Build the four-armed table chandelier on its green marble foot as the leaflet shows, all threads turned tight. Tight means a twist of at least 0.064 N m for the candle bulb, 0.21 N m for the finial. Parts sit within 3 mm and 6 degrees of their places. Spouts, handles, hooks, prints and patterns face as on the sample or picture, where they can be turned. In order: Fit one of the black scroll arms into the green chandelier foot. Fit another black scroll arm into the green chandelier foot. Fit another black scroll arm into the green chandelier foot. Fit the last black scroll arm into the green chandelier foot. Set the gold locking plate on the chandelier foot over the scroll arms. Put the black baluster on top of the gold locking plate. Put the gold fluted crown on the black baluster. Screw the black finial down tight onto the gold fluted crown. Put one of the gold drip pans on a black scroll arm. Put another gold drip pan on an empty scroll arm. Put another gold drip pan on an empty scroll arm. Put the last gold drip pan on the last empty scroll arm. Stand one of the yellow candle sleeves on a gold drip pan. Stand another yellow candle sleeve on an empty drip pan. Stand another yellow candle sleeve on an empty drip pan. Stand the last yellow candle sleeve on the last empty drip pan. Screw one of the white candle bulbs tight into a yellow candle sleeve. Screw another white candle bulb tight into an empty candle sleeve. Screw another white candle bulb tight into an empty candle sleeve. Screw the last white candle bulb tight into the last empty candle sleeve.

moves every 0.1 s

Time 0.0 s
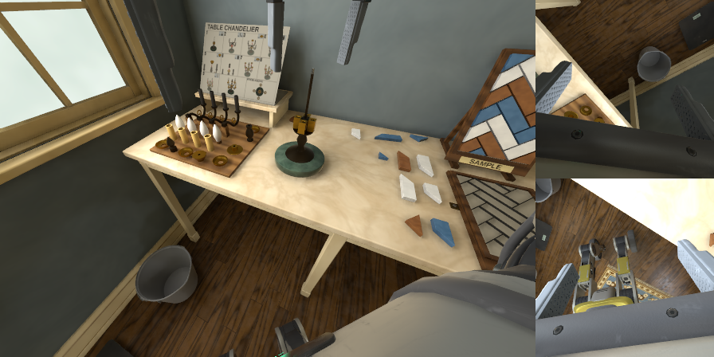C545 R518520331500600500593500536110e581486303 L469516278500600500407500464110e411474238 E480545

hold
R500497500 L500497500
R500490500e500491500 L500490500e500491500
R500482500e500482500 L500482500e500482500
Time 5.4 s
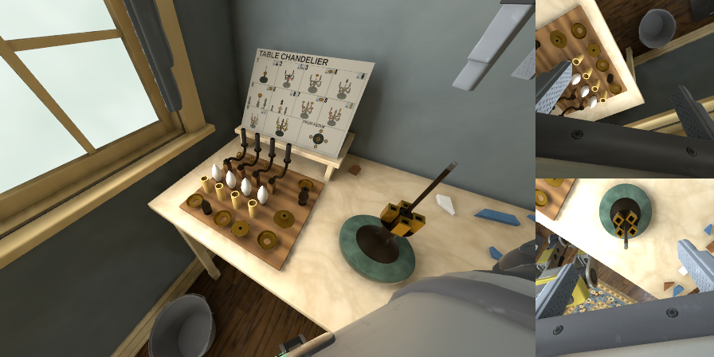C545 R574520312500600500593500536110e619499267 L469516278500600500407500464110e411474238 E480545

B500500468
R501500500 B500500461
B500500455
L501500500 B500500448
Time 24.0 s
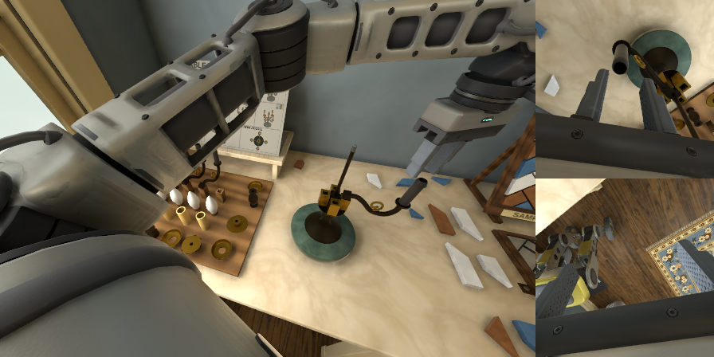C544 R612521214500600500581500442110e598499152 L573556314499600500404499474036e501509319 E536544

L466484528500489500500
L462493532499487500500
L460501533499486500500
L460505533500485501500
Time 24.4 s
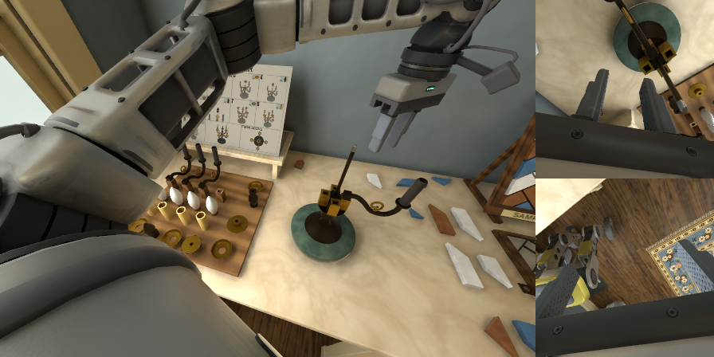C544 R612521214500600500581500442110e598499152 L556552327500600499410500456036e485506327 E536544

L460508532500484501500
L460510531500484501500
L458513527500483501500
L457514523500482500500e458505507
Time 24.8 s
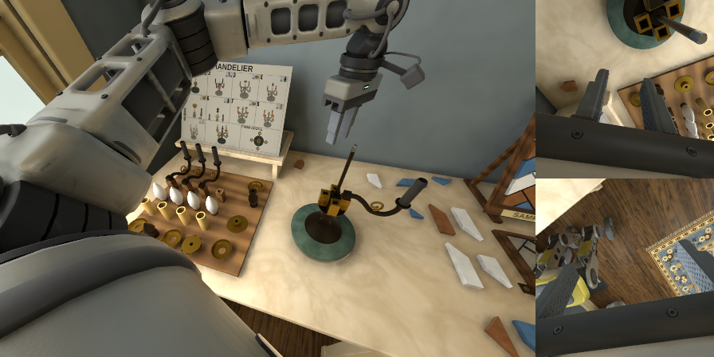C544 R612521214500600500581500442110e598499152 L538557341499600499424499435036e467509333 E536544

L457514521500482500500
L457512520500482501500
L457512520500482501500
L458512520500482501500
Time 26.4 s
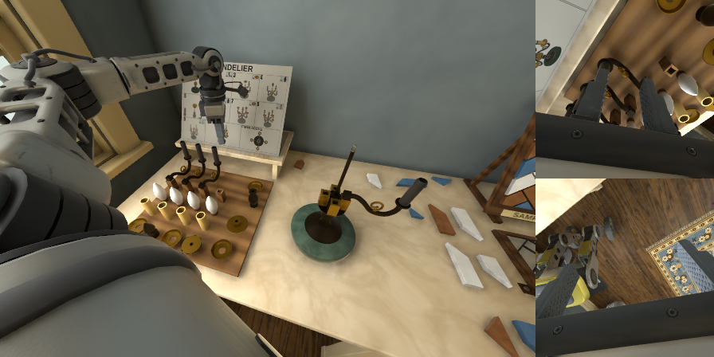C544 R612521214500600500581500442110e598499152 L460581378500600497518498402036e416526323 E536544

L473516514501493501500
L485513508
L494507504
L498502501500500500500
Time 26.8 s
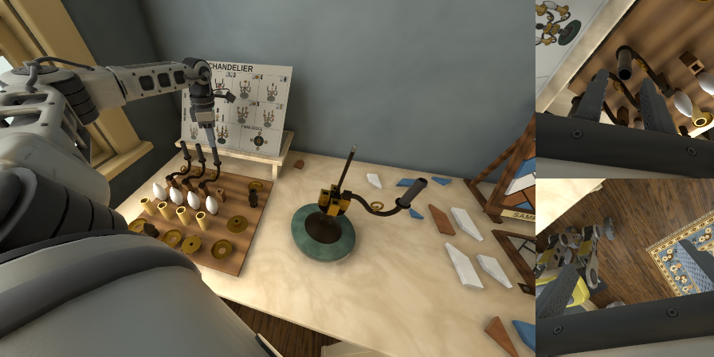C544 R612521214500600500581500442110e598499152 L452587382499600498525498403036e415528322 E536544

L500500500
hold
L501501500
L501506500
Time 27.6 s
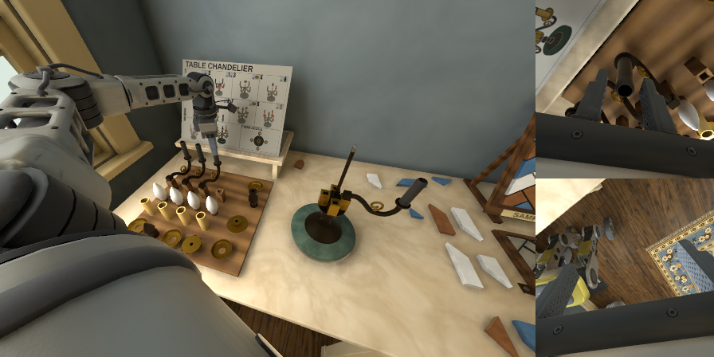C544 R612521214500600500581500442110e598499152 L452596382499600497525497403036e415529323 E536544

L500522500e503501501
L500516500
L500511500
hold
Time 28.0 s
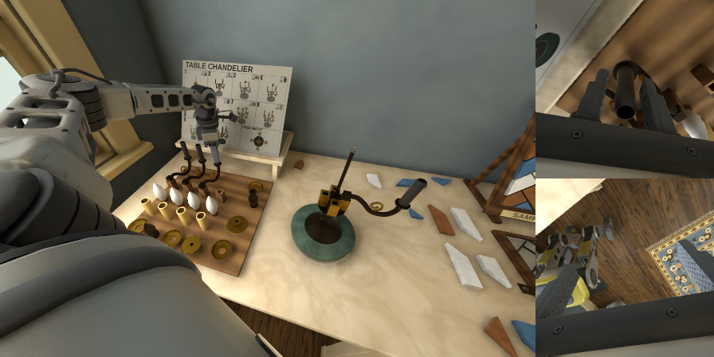C544 R612521214500600500581500442110e598500152 L452603382499600497525497403036e416530324 E536544

hold
hold
L500500500
L500500500500500500464
hold
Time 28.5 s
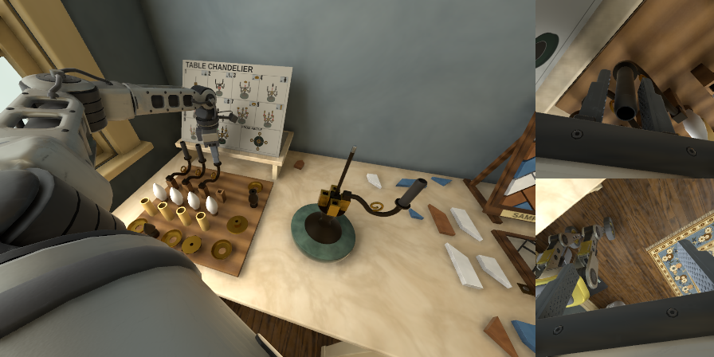C544 R612521214500600500581500442110e598500152 L452603382499600497525497403019e417531323 E536544

hold
hold
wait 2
L501495500
L501490500
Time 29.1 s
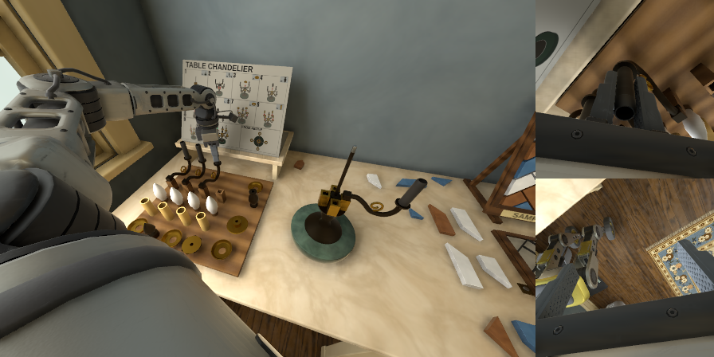C544 R612521214500600500581500442110e599500152 L452602382499600497525498403019e416530323 E536544

L500485501500500500500
L500484500
L500484500
L500485500
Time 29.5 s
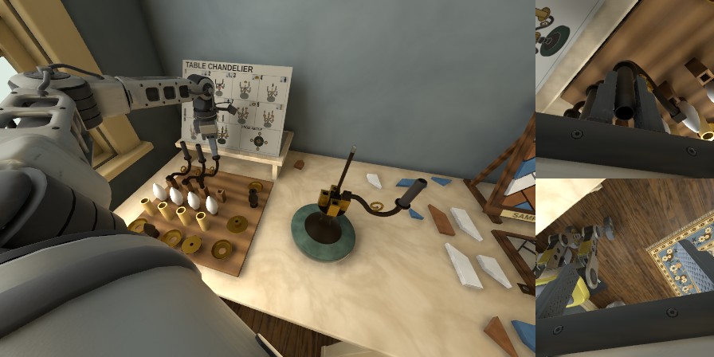C544 R612521214500600500581500442110e598500152 L452596382499600498525498403019e415529323 E536544

L500485500
L501484500
L507481498
L516479496
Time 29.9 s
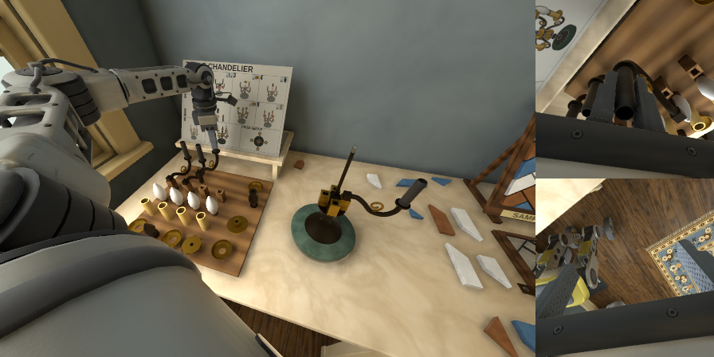C544 R612521214500600500581500442110e599500152 L453589382499600498525498403019e415528322 E536544

L528478493
L539477490
L545478489e519489510
L547480489e522486510
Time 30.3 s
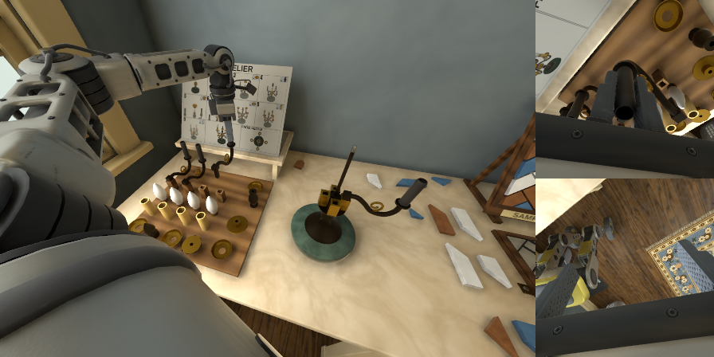C544 R612521214500600500581500442110e598499152 L471578378499600498525498403019e421524326 E536544

L548482489
L548483488500500499500
L548484488
L548484488
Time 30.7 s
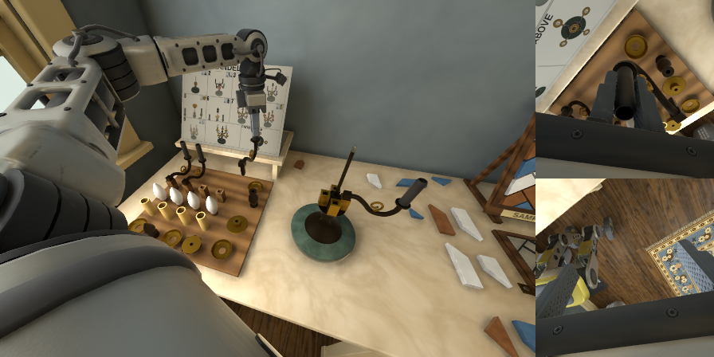C544 R612521214500600500581500442110e598499152 L493571373500600498525498403019e433519331 E536544

L549485488501500500500
L549485488
L548485488e540487504
L548486488
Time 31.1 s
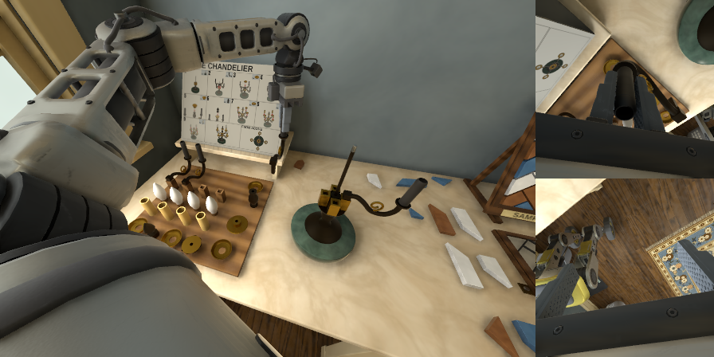C544 R612521214500600500581500442110e598499152 L515564368500600499526499403019e449514334 E536544

L549486488
L549487487
L548488487501500500500
L548491485
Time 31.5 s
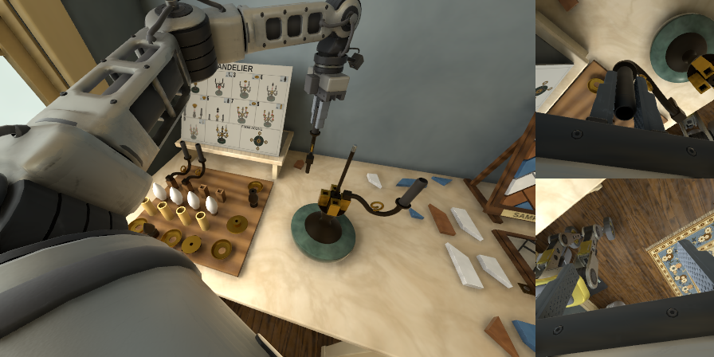C544 R612521214500600500581500442110e598499152 L534559363500600499526500403019e469511333 E536544

L546497482
L541503481
L526509484
L511511489
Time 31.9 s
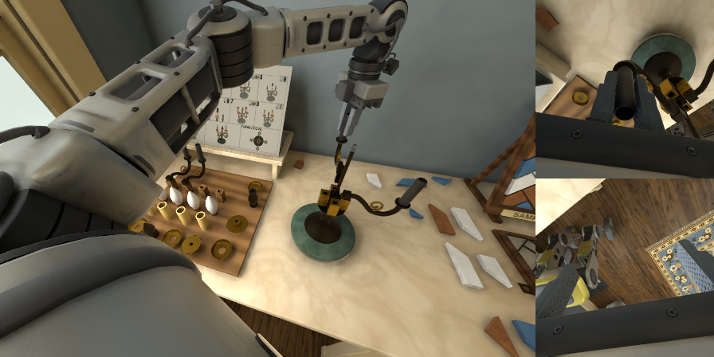C544 R612521214500600500581500442110e598499152 L551561355500600500526500403019e484512329 E536544

L503507495
L500502499
hold
hold
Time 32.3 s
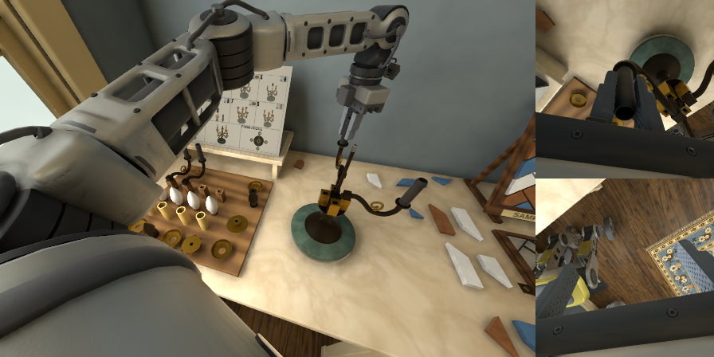C544 R612521214500600500581500442110e598499152 L552562355500600500526500403019e485513329 E536544

L499503499
L498508499
L499510500
L500510500
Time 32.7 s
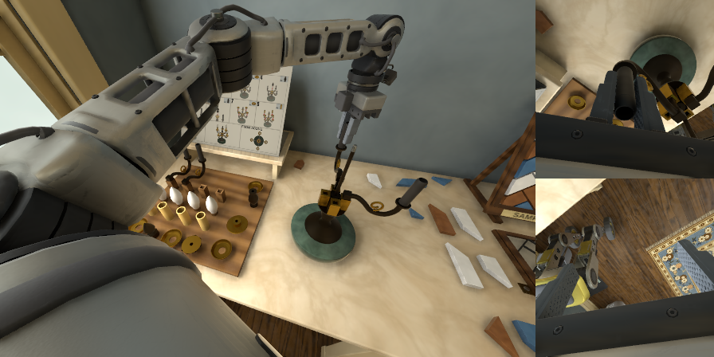C544 R612521214500600500581500442110e598499152 L552566354500600500526500403019e484514330 E536544

L500514499500501500500
L500517500
L499515500
L499510500
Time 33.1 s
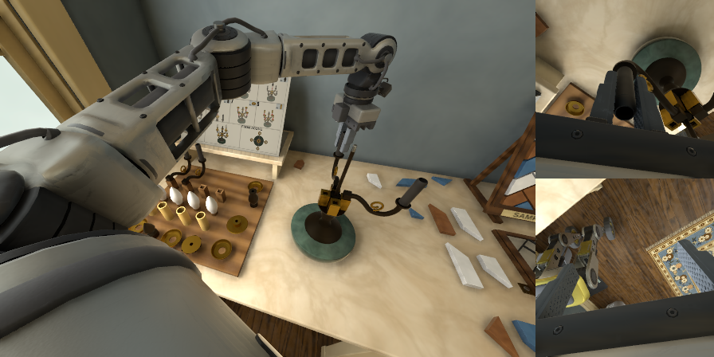C544 R612521214500600500581500442110e598499152 L552573354500600500525500403019e483517331 E536544

hold
hold
hold
L500501499500500500517
hold
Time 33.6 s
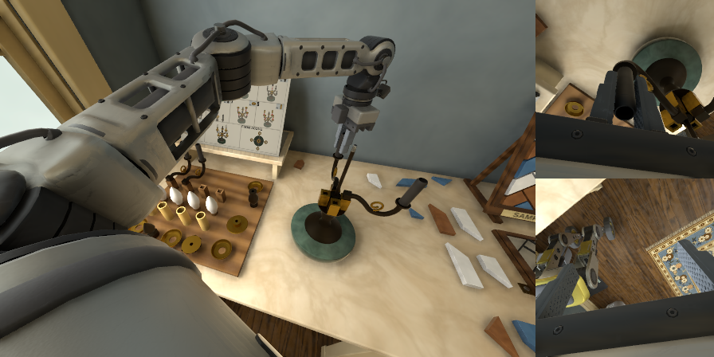C544 R612521214500600500581500442110e598499152 L552573354500600500525500403022e483517331 E536544

hold
hold
hold
hold
L500494500
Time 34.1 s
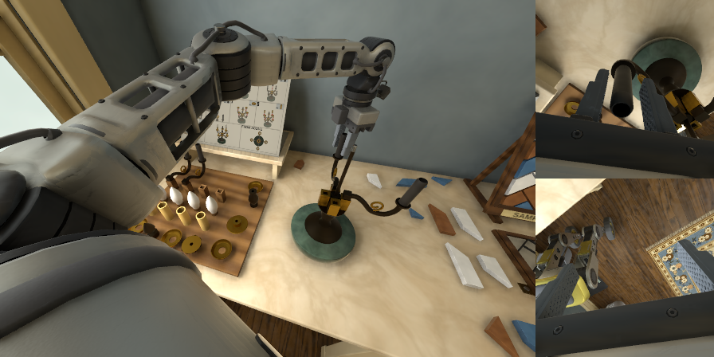C544 R612521214500600500581500442110e598499152 L552573354500600500525500403036e483518331 E536544

L500489500
L500486500
L500485500
L500484500
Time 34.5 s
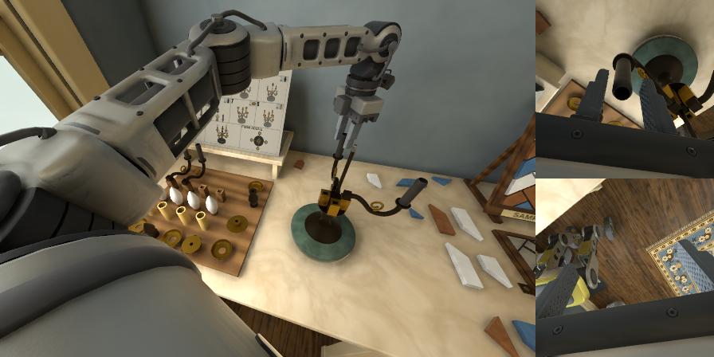C544 R612521214500600500581500442110e598499152 L552567354500600500525500403036e483515330 E536544

L500483501
L496480502e498487497
L490476503
L474478507
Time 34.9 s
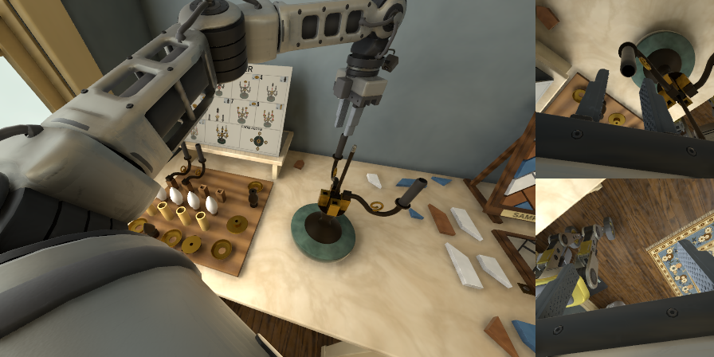C544 R612521214500600500581500442110e598499152 L548557355500600500525500403036e482510330 E536544

L459484512
L451493515
L449501515
L449507516
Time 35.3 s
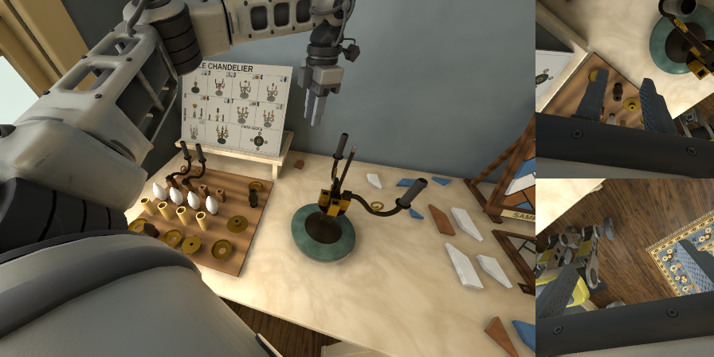C544 R612521214500600500581500442110e598499152 L526555361500600500525500403036e463509333 E536544

L449511516
L449513515
L449513515
L450514515499500501500
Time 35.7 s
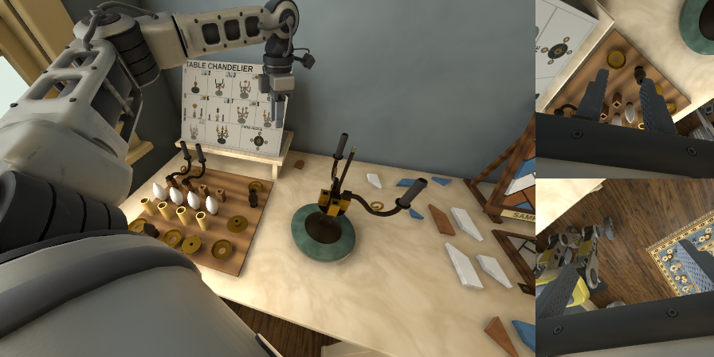C544 R612521214500600500581500442110e598499152 L504561368500600500525500403036e443513333 E536544

L450515515e465509493
L450515515e466509491
L450514515e468512490
L450515515e471511489
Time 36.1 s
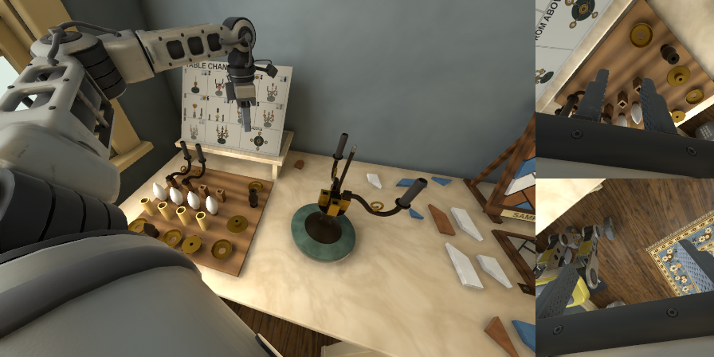C544 R612521214500600500581500442110e598499152 L481567374500600499525499403036e428518329 E536544

L450515515
L450515516
L450516515
L451517515499500501500
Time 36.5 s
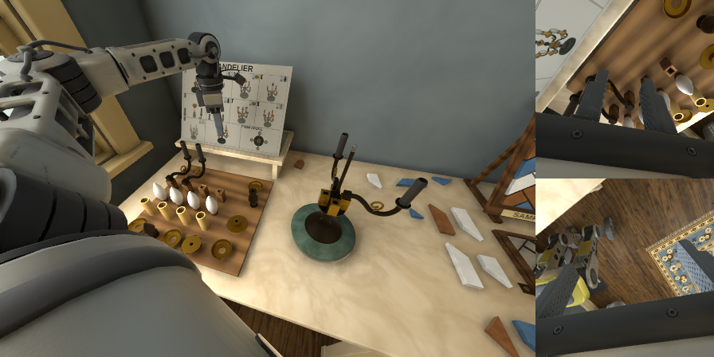C544 R612521214500600500581500442110e598499152 L461573380500600499525499403036e417523323 E536544

L451518515
L453520514
L457521513
L470519509
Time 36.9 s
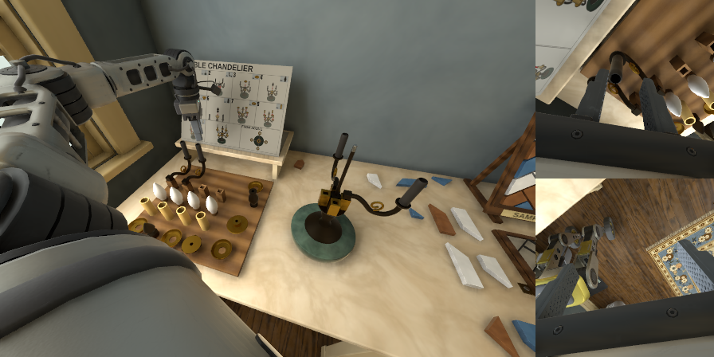C544 R612521214500600500581500442110e598499152 L439583386499600498525498403036e413527320 E536544

L483515505
L493508502
hold
L500500500
hold
L500501500
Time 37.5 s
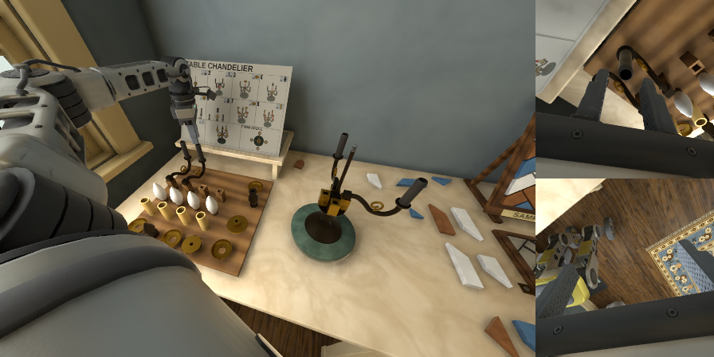C544 R612521214500600500581500442110e598499152 L436586387499600498525498403036e412528320 E536544

L501506500
L501513500
L500520500
L500525499
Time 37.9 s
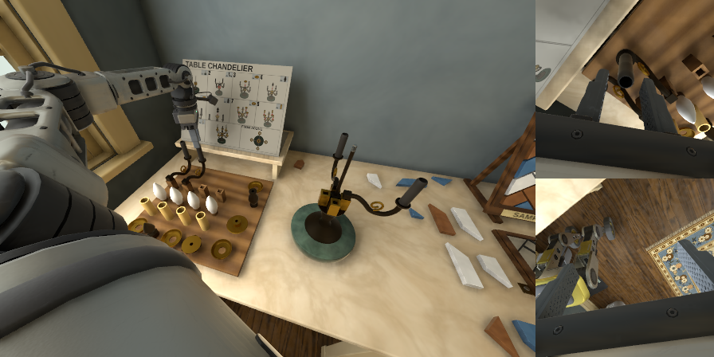C544 R612521214500600500581500442110e598499152 L436592387499600498525498403036e412529320 E536544

L500525499500500499500
L500522500
L500517500
L500511499
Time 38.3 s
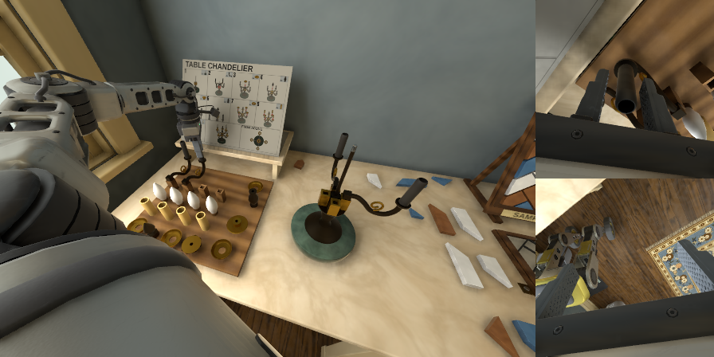C544 R612521214500600500581500442110e598499152 L436601387500600498525498403036e413531321 E536544

L500505500
hold
L500500500
hold
L500500500500500500464
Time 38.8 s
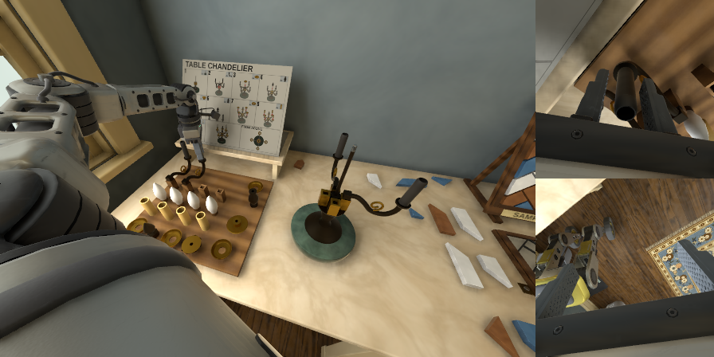C544 R612521214500600500581500442110e598499152 L436603387500600498525498403036e413532321 E536544

L500500500
hold
hold
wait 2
L500495500
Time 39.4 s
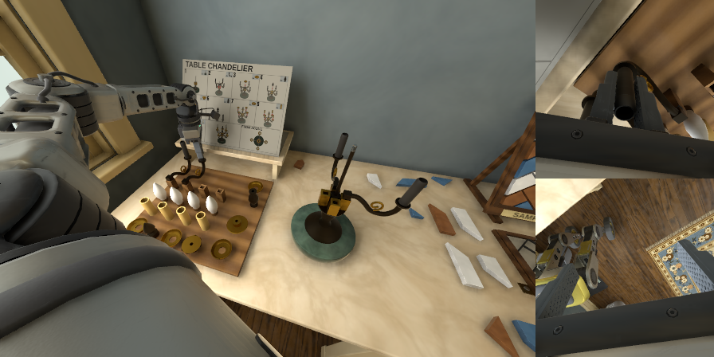C544 R612521214500600500581500442110e598499152 L436603386500600498525498403019e413532321 E536544

L500489500e500495499
L500484501e501493500
L500484500
L500484500
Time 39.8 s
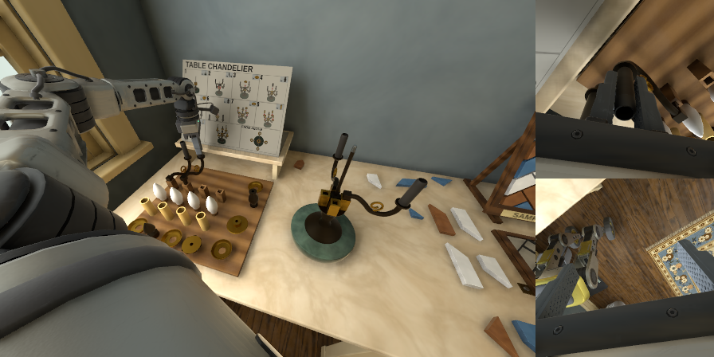C544 R612521214500600500581500442110e598499152 L436598386500600498525498403019e413530321 E536544

L500484500
L501483500
L502482498
L506476493499502500500
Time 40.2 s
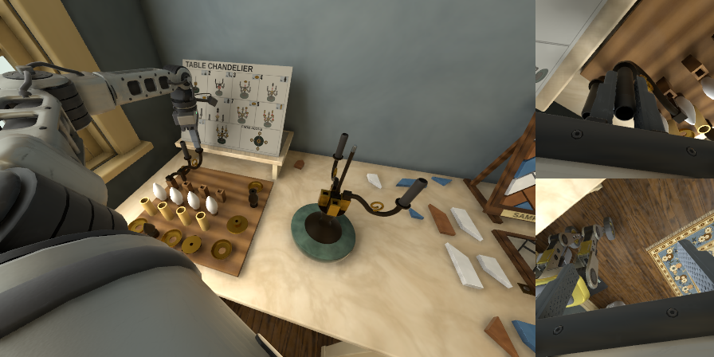C544 R612521214500600500581500442110e598499152 L436590386500600498525498403019e412529320 E536544

L512470486499506500500
L521470476500514500500
L529473468500522500500
L533477464500527500500
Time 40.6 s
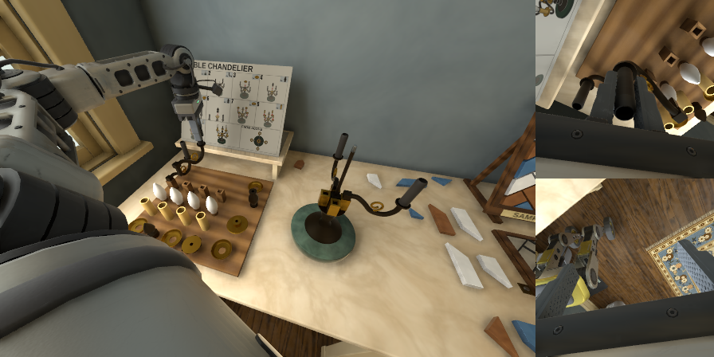C544 R612521214500600500581500442110e598499152 L445578377499600498505498400019e408528316 E536544

L534480462500530500500
L535483461499533500500
L535486461499535500500
L535488462499536500500
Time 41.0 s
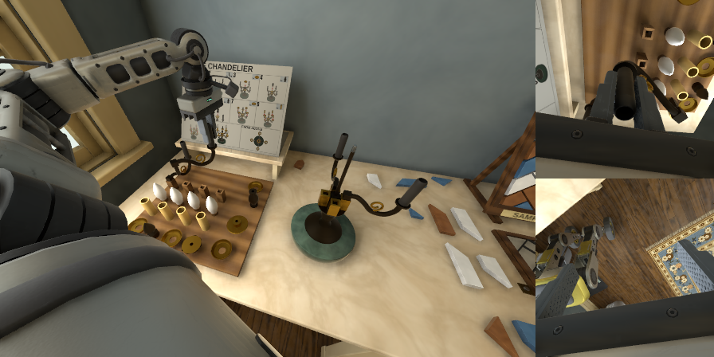C544 R612521214500600500581500442110e598499152 L460570360498600500457499410019e406528315 E536544

L535489462499537499500
L534490463499537499500e510490507
L533490464499536500500
L532490465499536500500
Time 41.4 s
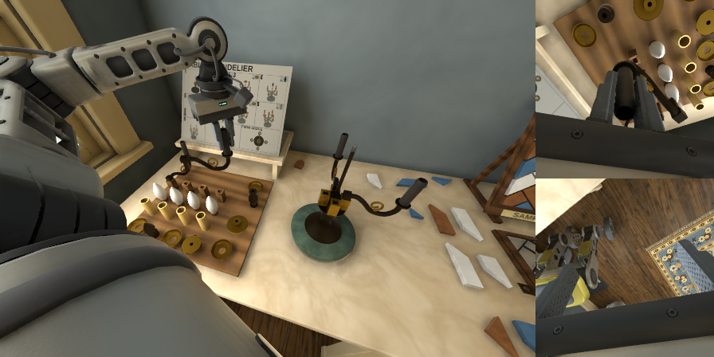C544 R612521214500600500581500442110e598499152 L476565344498600500415499447019e410524318 E536544

L531491465499536500500
L531491465499536500500
L531491465500536500500e522483512
L532491465500535499500
